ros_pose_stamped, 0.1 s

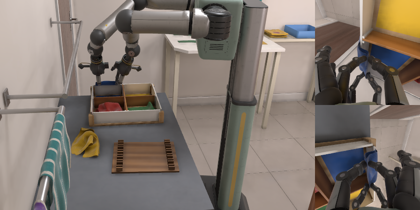R 622 -131 105, 4 -39 -92, 20 -90 39, 0, tips 0 -10 145, 23 77 145, 0 8 146, -23 78 145. L 528 -154 104, 40 -29 -87, -20 90 -39, 0, tips 0 9 145, 23 -88 139, 0 -9 147, -23 -88 140. Base. Camera 241 1535 800, 3 -90 -44, -100 -5 3
right_pose: {position: {x: 0.6222, y: -0.1313, z: 0.1054}, orientation: {x: 0.974, y: 0.104, z: 0.001, w: 0.201}}
right_gripper: {position: 0.0003}
right_thumb: {thumb_x: 0.0000, thumb_y: -0.0097, thumb_z: 0.1449}
right_index: {index_x: 0.0230, index_y: 0.0775, index_z: 0.1450}
right_middle: {middle_x: 0.0000, middle_y: 0.0083, middle_z: 0.1464}
right_ring: {ring_x: -0.0230, ring_y: 0.0775, ring_z: 0.1448}
left_pose: {position: {x: 0.5280, y: -0.1535, z: 0.1036}, orientation: {x: -0.139, y: 0.956, z: -0.178, w: 0.184}}
left_gripper: {position: 0.0004}
left_thumb: {thumb_x: 0.0000, thumb_y: 0.0091, thumb_z: 0.1453}
left_index: {index_x: 0.0230, index_y: -0.0881, index_z: 0.1394}
left_middle: {middle_x: 0.0000, middle_y: -0.0090, middle_z: 0.1467}
left_ring: {ring_x: -0.0230, ring_y: -0.0881, ring_z: 0.1400}
base: {forward: 0.0000, left: 0.0000, turn_left: 0.000}

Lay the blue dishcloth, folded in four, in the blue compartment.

right_pose: {position: {x: 0.6192, y: -0.1170, z: 0.0973}, orientation: {x: 0.976, y: 0.104, z: -0.001, w: 0.193}}
right_gripper: {position: 0.0000}
right_thumb: {thumb_x: 0.0000, thumb_y: -0.0011, thumb_z: 0.1412}
right_index: {index_x: 0.0230, index_y: 0.0776, index_z: 0.1449}
right_middle: {middle_x: 0.0000, middle_y: -0.0043, middle_z: 0.1408}
right_ring: {ring_x: -0.0230, ring_y: 0.0776, ring_z: 0.1448}
left_pose: {position: {x: 0.5247, y: -0.1386, z: 0.0966}, orientation: {x: -0.134, y: 0.959, z: -0.170, w: 0.182}}
left_gripper: {position: 0.0000}
left_thumb: {thumb_x: 0.0000, thumb_y: 0.0041, thumb_z: 0.1432}
left_middle: {middle_x: 0.0000, middle_y: -0.0017, middle_z: 0.1436}
left_ring: {ring_x: -0.0230, ring_y: -0.0881, ring_z: 0.1401}
base: {forward: 0.0000, left: -0.0001, turn_left: -0.001}
